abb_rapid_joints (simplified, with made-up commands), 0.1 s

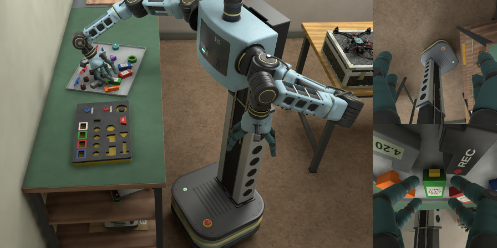R joints 69 63 -99 58 -67 90 -63, 379 -448 886, -44 33 -84, -60 -80 0, 41, tips 19 -28 131, 19 29 131, -19 28 131, -19 -28 131. L joints 98 118 -68 135 -71 113 -17, 235 421 1173, 0 0 -100, 80 -60 0, 112, tips 19 66 131, 19 -66 131, -19 -66 131, -19 66 131. Torso joints 783. Base. Camera 821 1028 2046, -36 -62 -70, -88 48 3
T_ROB_R: MoveAbsJ [69.4,62.6,-99.4,58.1,-66.6,90.4,-62.9], v10, fine, tool0;
T_ROB_R: g_MoveTo 41.2;
T_ROB_R: Set_thumb [18.6,-28.4,131.3];
T_ROB_R: Set_index [18.6,29.0,131.3];
T_ROB_R: Set_middle [-18.6,28.1,131.1];
T_ROB_R: Set_ring [-18.6,-28.0,131.1];
T_ROB_L: MoveAbsJ [97.7,117.9,-67.7,134.9,-71.2,112.9,-17.1], v10, fine, tool0;
T_ROB_L: g_MoveTo 111.7;
T_ROB_L: Set_thumb [18.6,66.1,131.0];
T_ROB_L: Set_index [18.6,-66.1,131.0];
T_ROB_L: Set_middle [-18.6,-66.1,131.0];
T_ROB_L: Set_ring [-18.6,66.1,131.0];
Set_torso [782.9];
Set_base [0.0,0.0,0.0];

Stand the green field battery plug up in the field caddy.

T_ROB_R: MoveAbsJ [69.2,62.4,-99.4,57.9,-66.6,90.3,-63.0], v20, fine, tool0;
T_ROB_R: g_MoveTo 35.4;
T_ROB_R: Set_thumb [18.6,-22.3,131.3];
T_ROB_R: Set_index [18.6,22.9,131.3];
T_ROB_R: Set_middle [-18.6,22.2,131.1];
T_ROB_R: Set_ring [-18.6,-22.1,131.1];
